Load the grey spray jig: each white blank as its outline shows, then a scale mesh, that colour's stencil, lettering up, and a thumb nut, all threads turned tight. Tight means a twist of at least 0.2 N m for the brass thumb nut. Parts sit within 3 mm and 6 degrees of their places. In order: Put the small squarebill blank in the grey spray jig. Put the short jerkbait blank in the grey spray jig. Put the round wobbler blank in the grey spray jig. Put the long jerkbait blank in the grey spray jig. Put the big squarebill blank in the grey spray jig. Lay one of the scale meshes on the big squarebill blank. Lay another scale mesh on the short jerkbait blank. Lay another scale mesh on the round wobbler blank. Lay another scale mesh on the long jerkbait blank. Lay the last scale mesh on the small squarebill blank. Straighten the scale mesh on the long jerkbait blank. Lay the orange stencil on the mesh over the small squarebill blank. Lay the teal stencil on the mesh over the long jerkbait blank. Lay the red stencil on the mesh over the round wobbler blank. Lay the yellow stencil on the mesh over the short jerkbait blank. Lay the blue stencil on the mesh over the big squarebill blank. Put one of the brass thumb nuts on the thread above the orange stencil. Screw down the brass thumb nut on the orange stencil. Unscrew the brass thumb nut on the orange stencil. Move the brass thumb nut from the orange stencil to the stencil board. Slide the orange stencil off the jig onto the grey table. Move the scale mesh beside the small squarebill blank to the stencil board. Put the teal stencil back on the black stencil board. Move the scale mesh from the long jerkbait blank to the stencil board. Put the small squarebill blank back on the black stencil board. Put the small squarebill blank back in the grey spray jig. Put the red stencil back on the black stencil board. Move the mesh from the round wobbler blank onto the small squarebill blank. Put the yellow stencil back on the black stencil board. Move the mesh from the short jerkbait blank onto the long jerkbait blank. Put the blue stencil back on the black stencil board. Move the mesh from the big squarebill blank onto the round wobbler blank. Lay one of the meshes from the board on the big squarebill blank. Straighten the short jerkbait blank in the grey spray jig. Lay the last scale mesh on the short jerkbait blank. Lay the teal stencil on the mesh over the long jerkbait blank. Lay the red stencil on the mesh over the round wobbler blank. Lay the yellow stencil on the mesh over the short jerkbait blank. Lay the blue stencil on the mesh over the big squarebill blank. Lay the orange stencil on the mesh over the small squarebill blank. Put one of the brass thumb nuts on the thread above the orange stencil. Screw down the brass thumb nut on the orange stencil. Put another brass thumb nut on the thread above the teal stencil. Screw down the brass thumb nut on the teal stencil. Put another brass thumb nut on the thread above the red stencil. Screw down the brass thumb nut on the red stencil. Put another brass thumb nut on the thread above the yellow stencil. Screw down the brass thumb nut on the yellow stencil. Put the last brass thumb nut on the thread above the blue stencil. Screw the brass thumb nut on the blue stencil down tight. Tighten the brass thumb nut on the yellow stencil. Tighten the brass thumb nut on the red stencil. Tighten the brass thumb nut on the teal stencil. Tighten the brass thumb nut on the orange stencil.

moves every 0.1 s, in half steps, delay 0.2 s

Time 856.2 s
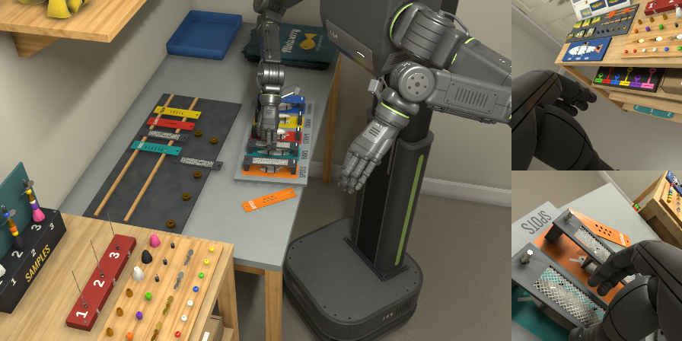C542 R507772582501600496486496401040t512513605i520566606m506564606r492534555l482533550e508704677 L546690456500600500578500563081t513510603i518411604m503410605r489410602l476412586e638665471

R403472531489500502500t500503499i500498500m500497499
R376478540483498503500t500499500i500499500m499500500
R361482547480498503500m500501500
R371486544480500503500m500501500e446416500
R393490538483502503500
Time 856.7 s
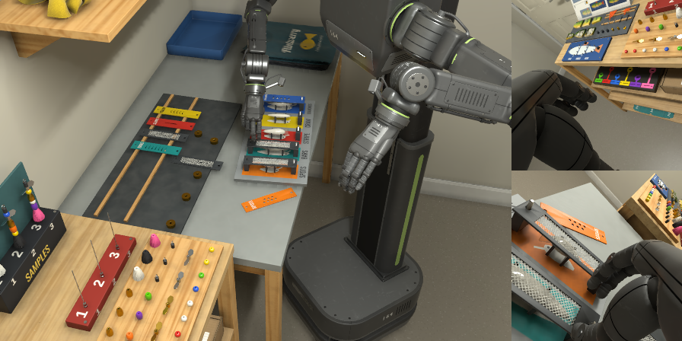C542 R490765587500599490487490401035t513516604i520564605m505563605r492534555l482533550e499690681 L546690456500600500578500563081t513510603i518411604m503410605r489410602l476412586e638666471

R416492533488504503500
R429496530489504505500
R437496528489502505500
R438496534488500503500
R445496541485498504500
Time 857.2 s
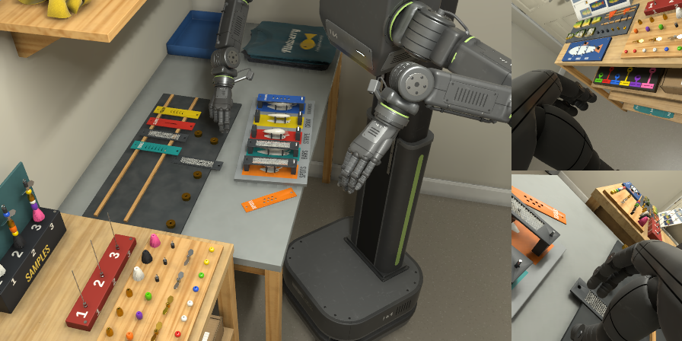C542 R469764594498598479486479403036t513515604i520564605m505563605r492534555l482533550e494682680 L546690456500600500578500563081t513510603i518411604m503410605r489410602l476412586e638665471

R478496541483500503500
R523498537483500503500e550512529
R574500527482500504500e568510540
R615504520479500505500e592522543
R639506513479500505500e624536544
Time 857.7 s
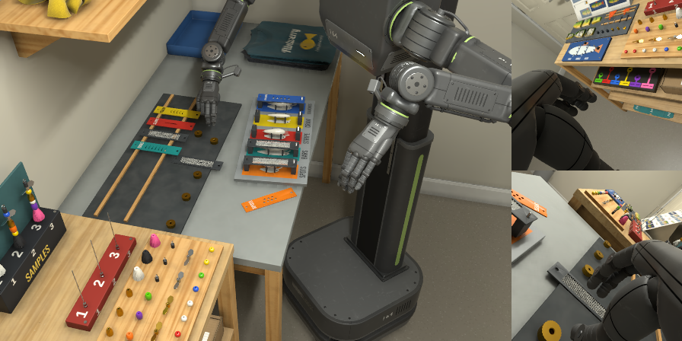C542 R464763601497595469487469406036t513515604i520564605m505563605r492534555l482533550e503685685 L546690456500600500578500563081t513510603i518411604m503410605r489410602l476412586e638665471

R652506510478500503500e659548537
R655508509479500505500e675548525
R653512508482500504500
R632516505485500504500
R602520503
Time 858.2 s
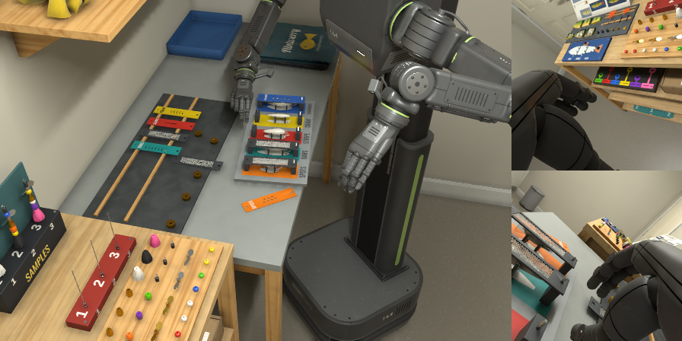C542 R493765603494589454489454412036t513515604i520564605m505563605r492534555l482533550e534694693 L546690456500600500578500563081t513510603i518411604m503410605r489410602l476412586e638665471

R562524501494500501500
R530528500
R510522500
hold
hold
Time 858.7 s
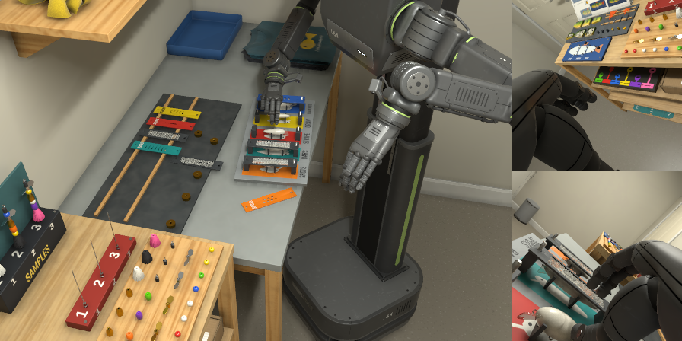C542 R510769603493586449489449415036t513515604i520564605m505563605r492534555l482533550e549698690 L547690456500600500578500563081t513510603i518411604m503410605r489410602l476412586e638665471

hold
hold
R500500500t500498501i500503501m500497499
Rt500490502i498510502m499486491
Rt500482501i497520501m499475475
Rt500480499i495518499m500478465
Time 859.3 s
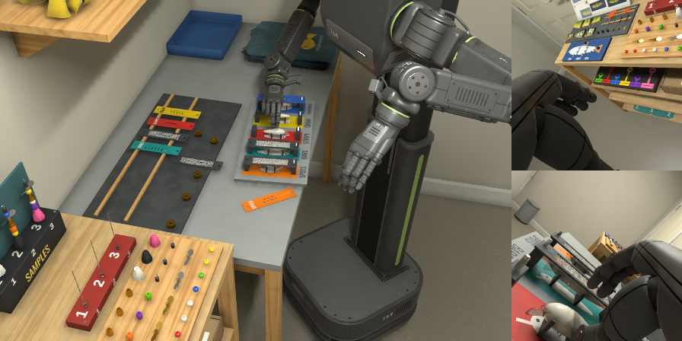C542 R510770603493586449489449415039t512512605i519567606m505559603r492534555l482533550e549699690 L547690456500600500578500563081t513510603i518411604m503410605r489410602l476412586e638665471

Rt500484497i495514497m501488469
Rm501496484
Rm500498494
Rm500500496
Rt500499500m500501497
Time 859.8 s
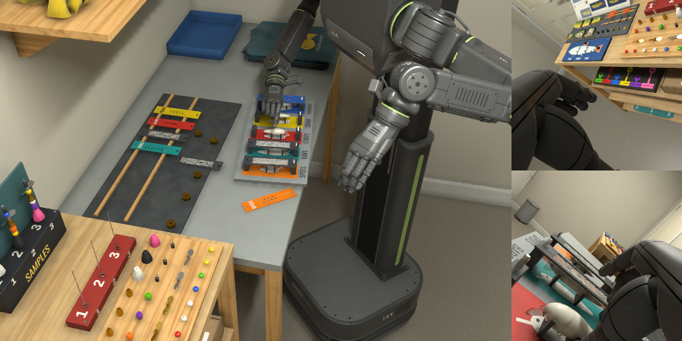C542 R510770603493586449489449415059t513491603i513588604m505536565r492534555l482533550e549699690 L547690456500600500578500563081t513510603i518411604m503410605r489410602l476412586e638665471

hold
Rt500507501i499498500
R502500501498498499500t500512501i499493501
Rt500513501i499489501
Ri500486501
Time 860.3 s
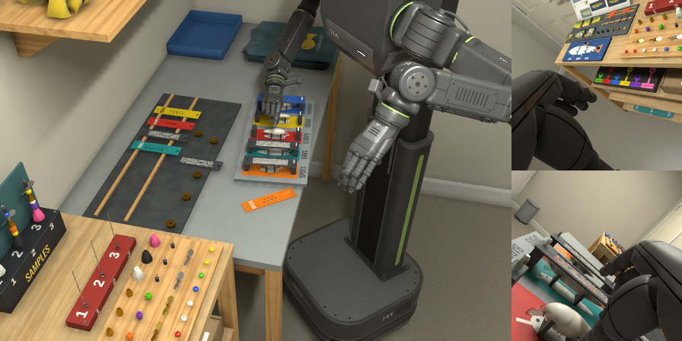C542 R510770603493586449489449415054t512494604i512585605m505537562r492534555l482533550e549699690 L547690456500600500578500563081t513510603i518411604m503410605r489410602l476412586e638665471

R499500502i500487500
R499500502501500498500t500503498i500488500
Rt500508499i500494500
Rt500511500i500495500
Rt500503500i500496500
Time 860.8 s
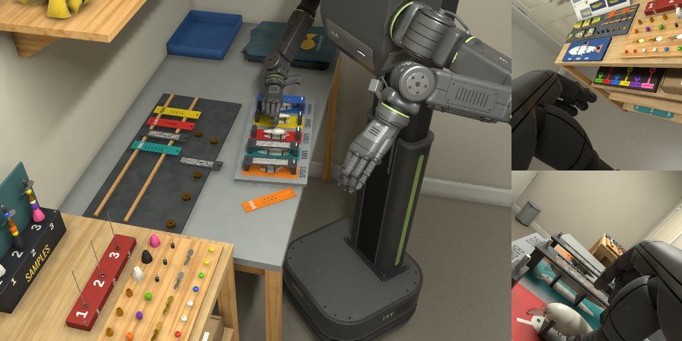C542 R510770603494586449489449415033t512507604i512567605m505537562r492534555l482533550e548699690 L547690456500600500578500563081t513510603i518411604m503410605r489410602l476412586e638665471

Ri500498500
Rt500503500i500499500
R500502500499496502500i501496500m500500499l500500499
R498506499498492503500t500501500i500499500m500500501l500499500
R498512499499492502500t500501500i500498500m500500501l500499500
R500518497499494502500t500501500i500501500m500500501l500500501e488512493
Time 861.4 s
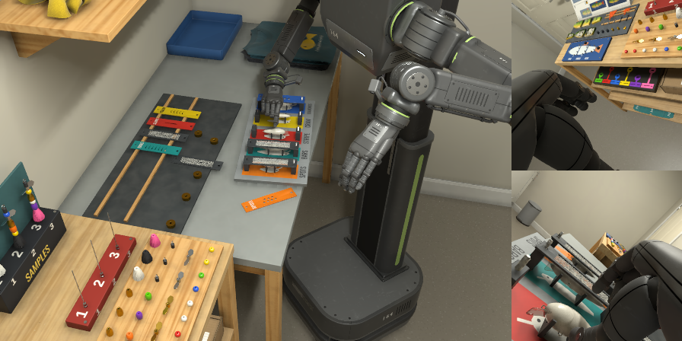C542 R510771603495586449490448415023t513514605i513562605m505537562r492534555l482533550e548699690 L547690456500600500578500563081t513510603i518411604m503410605r489410602l476412586e638665471

R500522497i500501500
R500524497
R500520497
R500516497
R500510500
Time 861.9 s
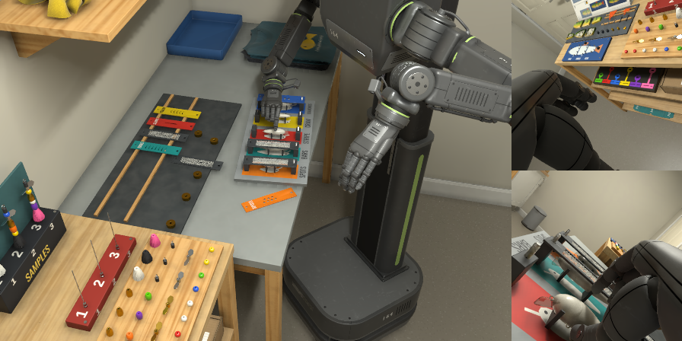C542 R510775603495585448494448415023t513515605i513563605m505537563r492534555l482533551e547702688 L546690456500600500578500563081t513510603i518411604m503410605r489410602l476412586e638665471

R500508500
hold
Rt500502500i500498500
R500500500501500498500t500505500i500495500
Rt500505500i500495500
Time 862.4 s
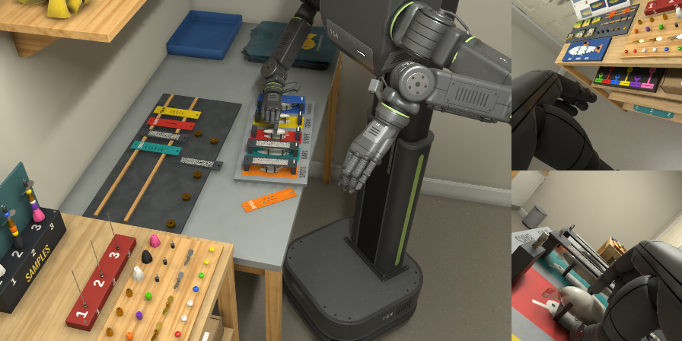C542 R510777602495585448494448415023t513515605i513563605m505537563r492534555l482533551e547704687 L547690456500600500578500563081t513510603i518411604m503410605r489410602l476412586e638665471

Rt500505500i500495500
Rt500504500i500495500
Rt500504500i500495500
Rt500499500i500495500
Rt500499500
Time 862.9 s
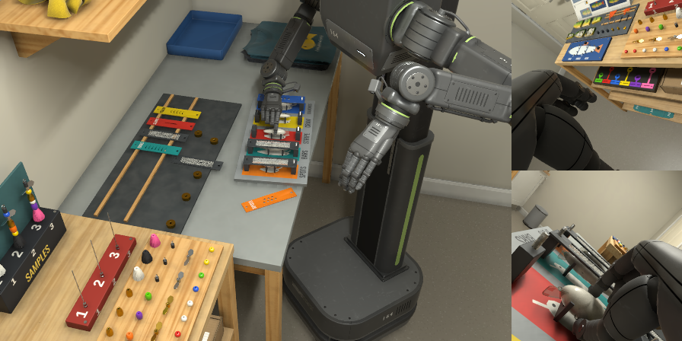C542 R510777602496586448493448415013t513521605i513556606m505537563r492534555l482533551e546703687 L547690456500600500578500563081t513510603i518411604m503410605r489410602l476412586e638665471

Rt500505499i500495499m500500499l500500499
Rt500507499i500497499m500500497r500500498l500500498
Rt500508499i500495499
Rt500506499i501494498m500500497r500500497l501500498
Rm500500497l501500498
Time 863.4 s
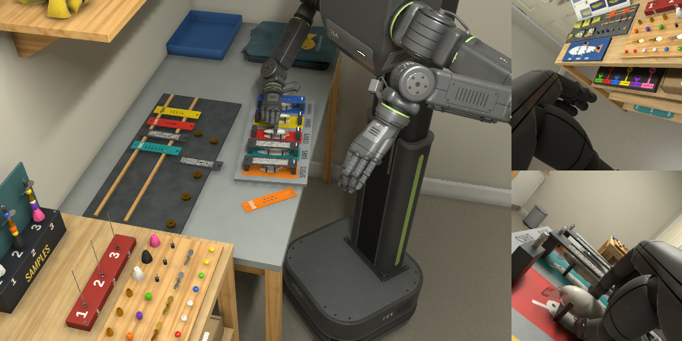C542 R510777602496586448493448415012t512521605i513554606m505537561r492534554l482533549e546703687 L547690456500600500578500563081t513510603i518411604m503410605r489410602l476412586e638665471

R500498503t501507498i502492497
R500496503t501509498i501492498m500500497r500501498l500500498
R502490501i501492498
R500486500t501510498i501491498m500500497r500500498l500500498
R500482500502494497500r500500498l500501498
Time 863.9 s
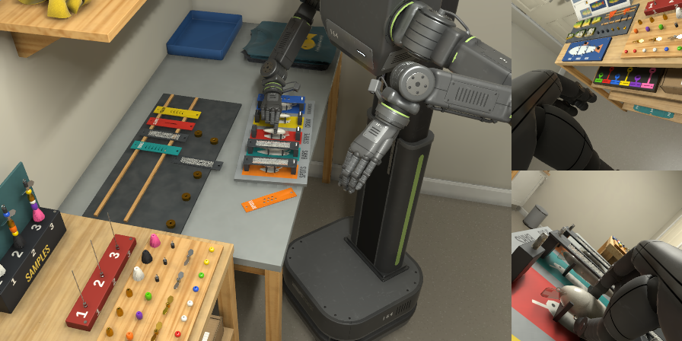C542 R510776602496586448493448415011t513522605i513553605m505537557r492534551l482533547e546703687 L547690456500600500578500563081t513510603i518411604m503410605r489410602l476412586e638665471

R498478499508482493500m500500498
R497476498513472489500m500501498r499501498
R496476499515468489500t501510498i502489497l500501499
R496478499517468490500t501512497i502488496
R498478499519472491500r500501499l500501499e400456504
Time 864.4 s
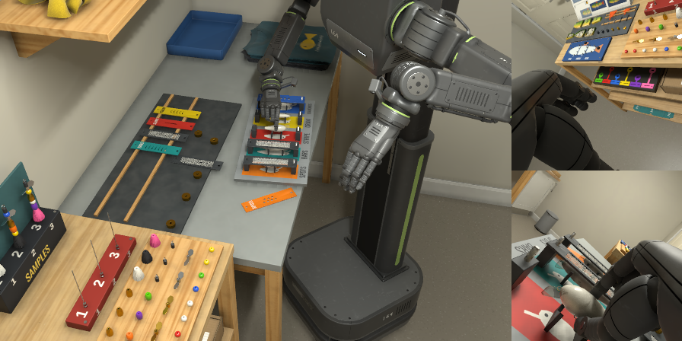C542 R510772602505588453501453412011t513522605i513553606m505538554r492535548l482534544e534697691 L547690456500600500578500563081t513510603i518411604m503410605r489410602l476412586e638665471

R498478499519478494500t501513497i501488496
R500480500520484497500
R500484500520492500500
R501490498520498503500
R503496500521506505500
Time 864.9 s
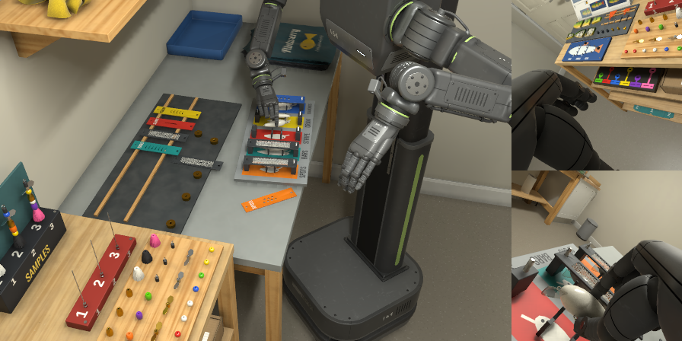C542 R510768602516593468515465407011t513522605i513553605m505538553r491536547l482535543e516689691 L546690456500600500578500563081t513510603i518411604m503410605r489410602l476412586e638665471

R503502500524514508500
R504502498523520509500
R504502495521524508500
R504500495518526509500
R502504497520532510500
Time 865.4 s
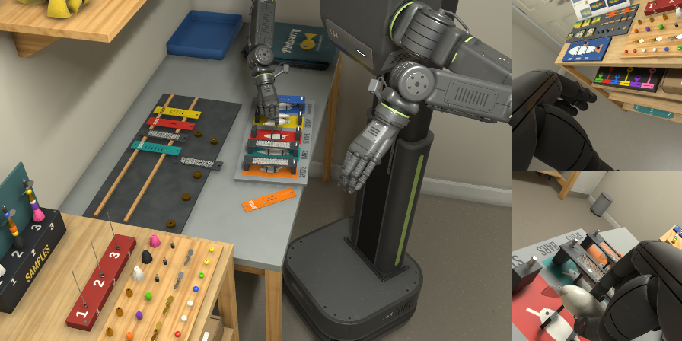C542 R510768602510598483509482402011t513522605i513553605m505538553r491536547l482535543e509684689 L546690456500600500578500563081t513510603i518411604m503410605r489410602l476412586e638665471

R500506500521536513500
R498506503516530509500
hold
hold
hold
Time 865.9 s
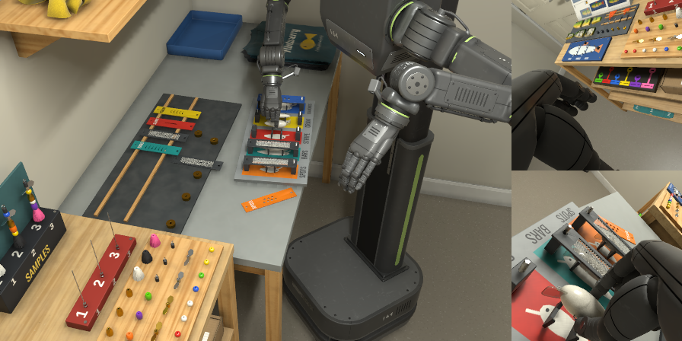C542 R510769602502600495489495401011t513522605i513553605m505538553r491536547l482535543e523692691 L547690456500600500578500563081t513510603i518411604m503410605r489410602l476412586e638665471

R499500502502500501500
hold
hold
hold
R501504498499500502500
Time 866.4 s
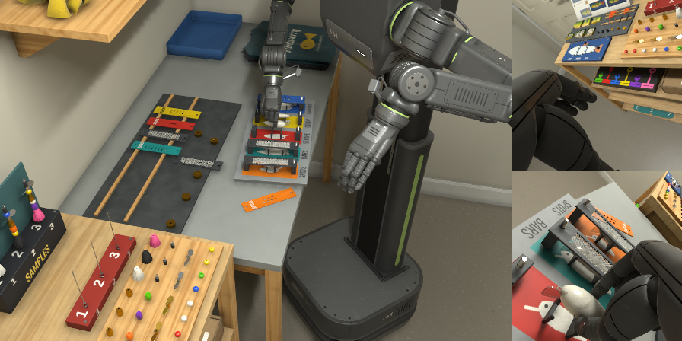C542 R510769602501600496487496401011t513522605i513553605m505538553r491536547l482535543e524692691 L546690456500600500578500563081t513510603i518411604m503410605r489410602l476412586e638665471

R501510498
R501518498
R500524500
R500528500500502500500
R500530500
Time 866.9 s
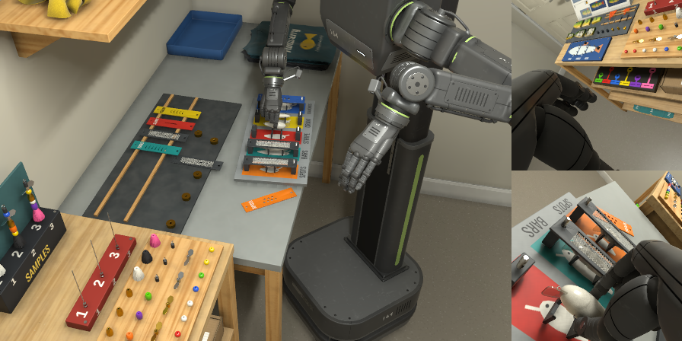C542 R510771602500600496487496401011t513522605i513553605m505538553r491536547l482535543e525694691 L546690456500600500578500563081t513510603i518411604m503410605r489410602l476412586e638665471

R502526501
R502520501
hold
Rt501510497i502491497
Rt500503499i500497499
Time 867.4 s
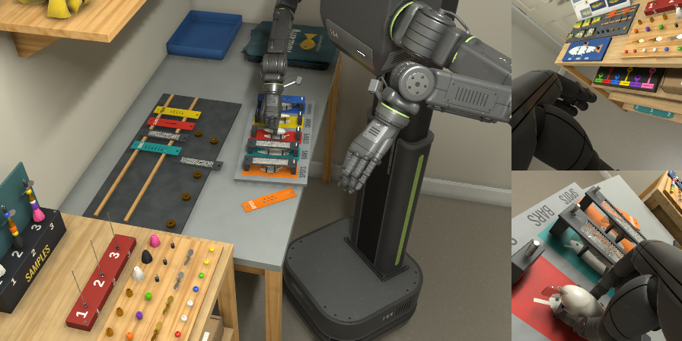C542 R510777602500600496486496401011t513522605i513553605m505538553r491536547l482535543e526698689 L546690456500600500578500563081t513510603i518411604m503410605r489410602l476412586e638665471

R499500502500500497500t500499500i500501500
Rt500499500
Rt500498500i500502500
Rt500497500i500502500
R502500501t501495500i500507500m500500501r500499501l500500501
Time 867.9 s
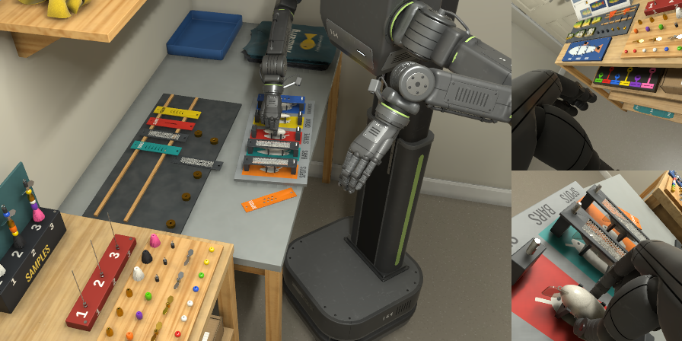C542 R510777602501600496486496401014t512520605i513555605m505538553r491536547l482535543e525697689 L547690456500600500578500563081t513510603i518411604m503410605r489410602l476412586e638665471

Rt501495500i500508500m500499504r500499504l500499503
Rt500497500m500498506r500499503
Rm500499506r500499506l501498504
Rm500500505
Rl501499503e520510500
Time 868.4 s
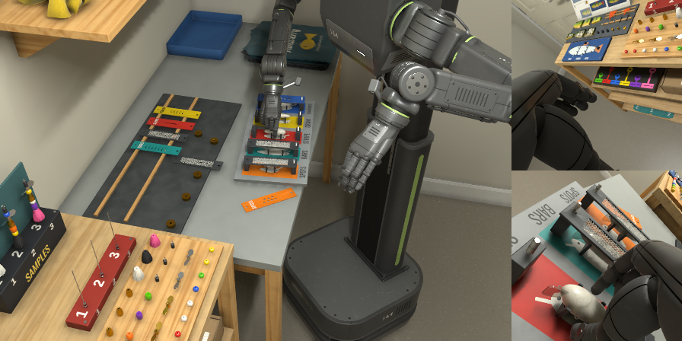C542 R510777602501600496486496401022t513515605i513563605m505536558r492535550l481534546e525697689 L546690456500600500578500563081t513510603i518411604m503410605r489410602l476412586e638665471

Rm500500502r500500502e547520497
Re570530492
Rl500500501e585536486
Re597540477
Re602544466
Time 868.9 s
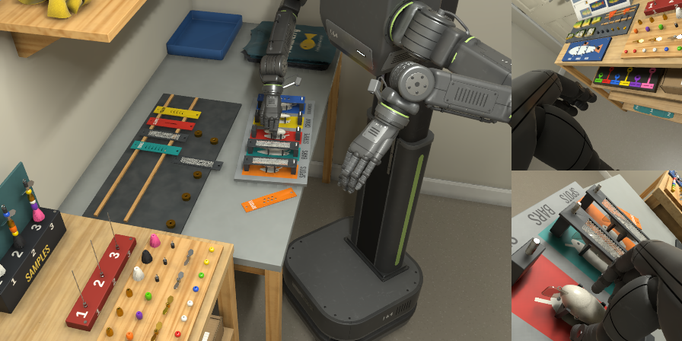C542 R510777601501600496486496401023t512515605i513564605m505536562r492534555l482533549e535702688 L546690456500600500578500563081t513510603i518411604m503410605r489410602l476412586e638665471

Re608546455
R502494501t500495500i500505500e593538454
R502480501t500494500i500506500e561520471
R491464506e522502494
R471454516e489490512
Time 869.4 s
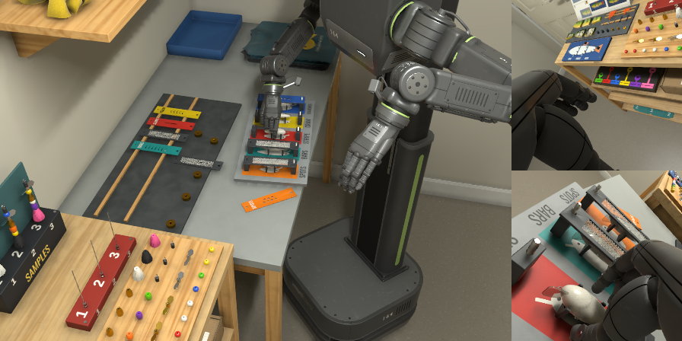C542 R510777601501600495486496401026t512513605i513566605m505536562r492534555l482533550e554710681 L547690456500600500578500563081t513510603i518411604m503410605r489410602l476412586e638665471

R440452528
R405456542
R375464555502500501500
R358472565e403478521
R355478572e409480513
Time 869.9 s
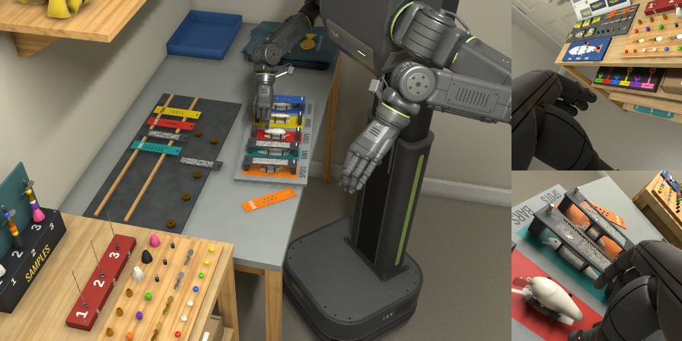C542 R499767606501600496487496401031t512509605i513569605m505536562r492534555l482533550e545706685 L547690456500600500578500563081t513510603i518411604m503410605r489410602l476412586e638665471

R356482578e416482506
R375486582e432484502
R404488583
R452492579
R510496572
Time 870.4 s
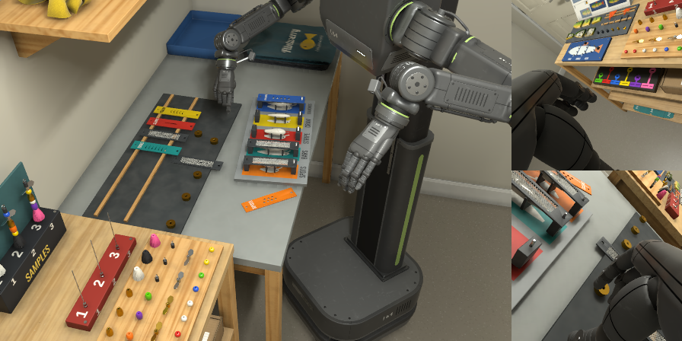C542 R469764622501600496487497401031t512509605i513569605m505536562r492534555l482533550e528702686 L546690456500600500578500563081t513510603i518411604m503410605r489410602l476412586e638665471

R567500561503500502500
R617500551
R646500541e649480510
R661500531e681500477
R661500524e695516440
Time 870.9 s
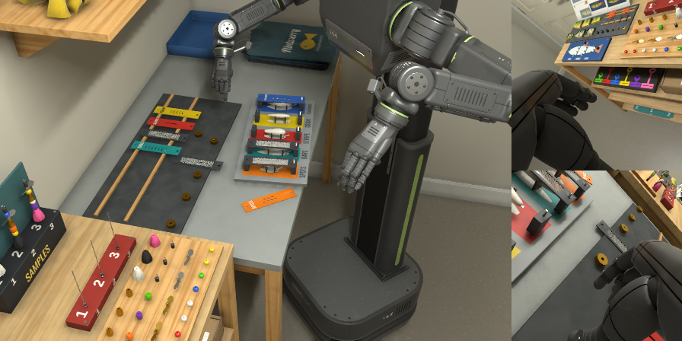C542 R477763636500600497487497401031t512509605i513569605m505536562r492534555l482533550e544698691 L546690456500600500578500563081t513510603i518411604m503410605r489410602l476412586e638665471

R657500519503502500500e686504426
R637502513e654488429
R605504510e612486438
R570510506e572496449
R536518502e536506467
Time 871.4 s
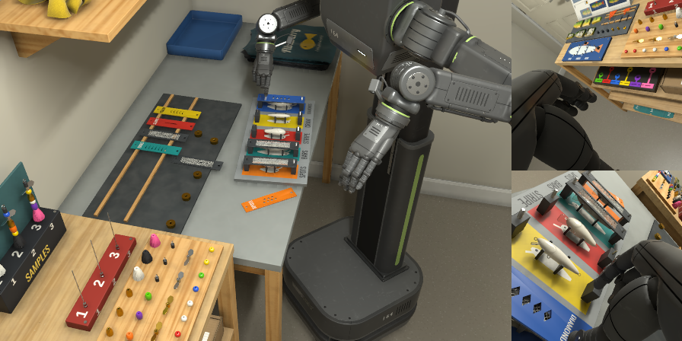C542 R509763641499600498486498401031t512509605i513569605m505536562r492534555l482533550e580697679 L547690456500600500578500563081t513510603i518411604m503410605r489410602l476412586e638665471

R514522501e510510483
hold
hold
hold
hold
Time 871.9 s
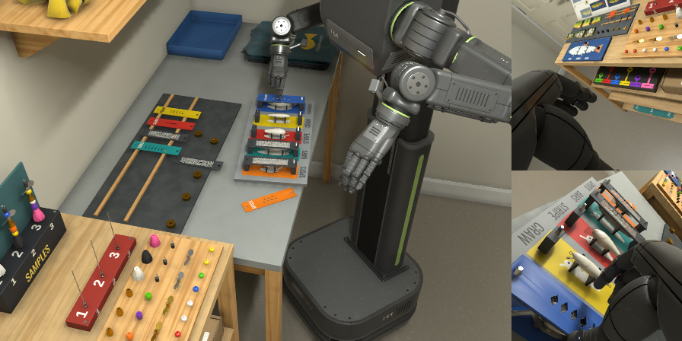C542 R516766641500600498486498401031t512509605i513569605m505536562r492534555l482533550e585698674 L547690456500600500578500563081t513510603i518411604m503410605r489410602l476412586e638665471

hold
Rt500498500i501503500m500500503
Rt500493501i502509501m499503518
Rt500486500i505512500m498517534
Rt500484498i505516498m500545538
Rt500487498i505511498m501546525
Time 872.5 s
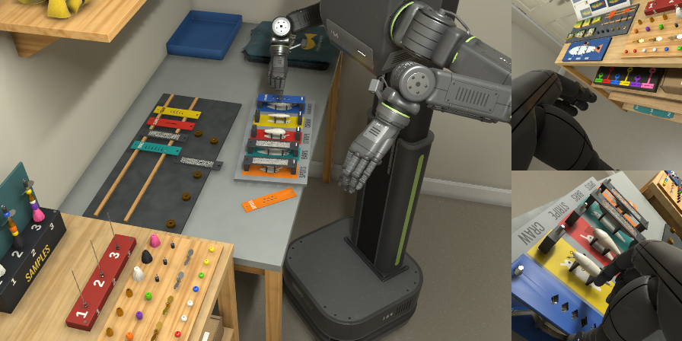C542 R516766641500600498486498401044t512502605i515578606m504539580r492534555l482533550e585698674 L547690456500600500578500563081t513510603i518411604m503410605r489410602l476412586e638665471

Rm502534509
Rm501517500
hold
hold
hold
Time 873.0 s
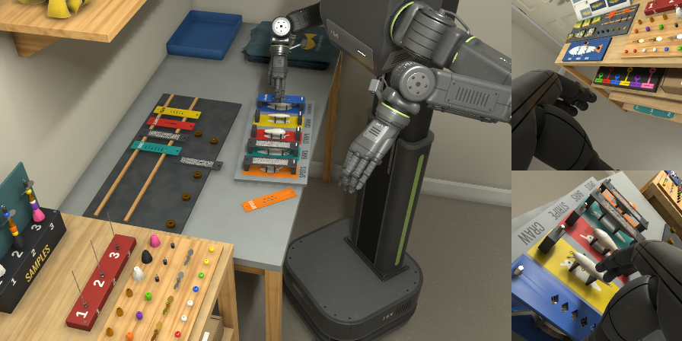C542 R516766641500600498486498401081t512489603i520589604m505588605r492534555l482533550e585698674 L547690456500600500578500563081t513510603i518411604m503410605r489410602l476412586e638665471

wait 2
Rt500507501i500495501m500497500
R499500502500500497500t500512501i500489501m500491500
Rt500515501i500485501m500487500
Rt500513500i500487500m500487500
Rt500505500i500495500m500489500
Rt500505500i500496500m500495500
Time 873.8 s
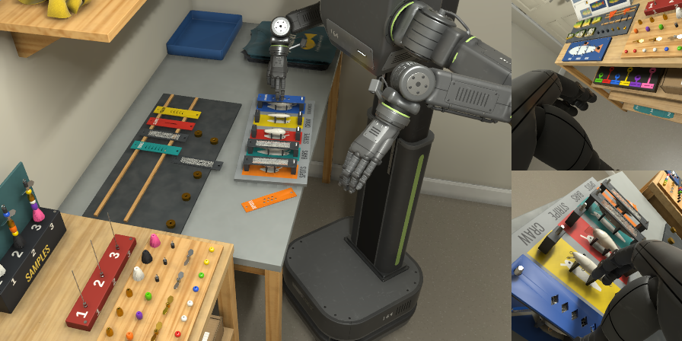C542 R516766641501600498486498401059t512504604i520574605m505577605r492534555l482533550e584699675 L547690456500600500578500563081t513510603i518411604m503410605r489410602l476412586e638665471

Rt500504500i500499500m500500501
R500502500t500508500i500497500m500499500r500500499l500500499
R500508500499500502500t500501500i500499500m500498500r500500501l500501500
R497516500r500500501
R497522500500500503500l500500501
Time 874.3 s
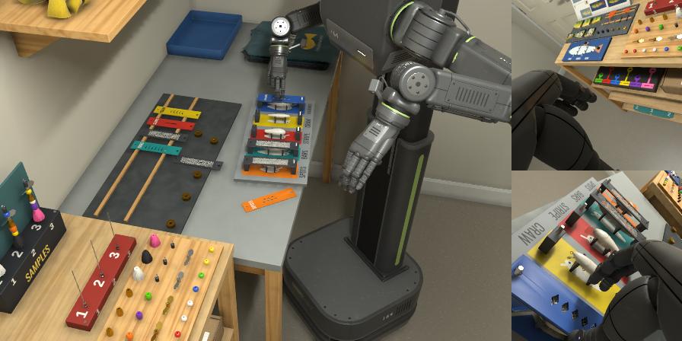C542 R516767641501600498486498401047t512512604i520570605m505571605r492534555l482533549e584699674 L547690456500600500578500563081t513510603i518411604m503410605r489410602l476412586e638665471

R499526502
R500524500r500500499
R500520500
R500514500
R499510502t500503500i500497500m500497500
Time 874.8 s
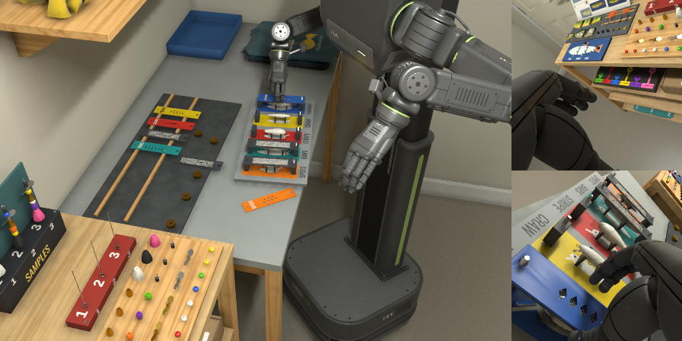C542 R516771641499600498486498401048t512509604i520570605m505570605r492534555l482533550e584701673 L547690456500600500578500563081t513510603i518411604m503410605r489410602l476412586e638665471

R499506502500500497500t500505500i500495500m500495500
Rm500495500
Rt500504500i500495500m500495500
Rt500504500i500495500m500495500
Rt500504500i500495500m500495500
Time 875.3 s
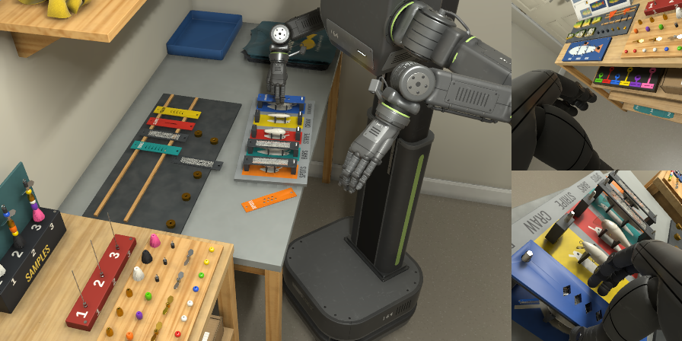C542 R516773641501600498486498401039t512514604i520565605m505565605r492534555l482533550e583701673 L547690456500600500578500563081t513510603i518411604m503410605r489410602l476412586e638665471

Rt500499500i500495500m500495500
Rt501504499i500499499m500499499l501500499
Rt501509499i500498499m500498499r500500498l501500498
Rm500499499
Ri500497500m500497499r500500497l501500498
Ri500496500m500496499l500500498
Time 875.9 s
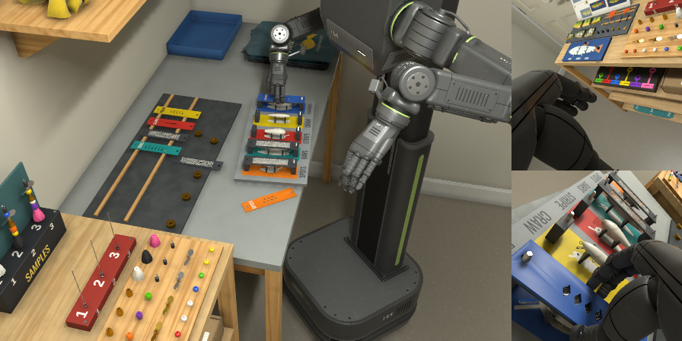C542 R516773641501600498486498401035t513515604i520562605m505562605r492534554l482533549e583701673 L547690456500600500578500563081t513510603i518411604m503410605r489410602l476412586e638665471

Rr500500498l500500498
Rr500500498l500500498
R499498502
R499496502r500500498l500501498
R499494502
R499492502
R499490502
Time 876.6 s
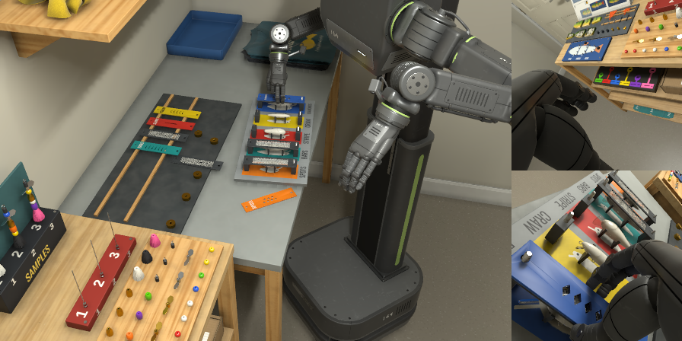C542 R516772641501600498486498401034t513515605i520562605m505562605r492534550l482533545e583701674 L547690456500600500578500563081t513510603i518411604m503410605r489410602l476412586e638665471

R499488502i499496499r500501499l500501499
R499486502
R500484500
R500484500
R500486500
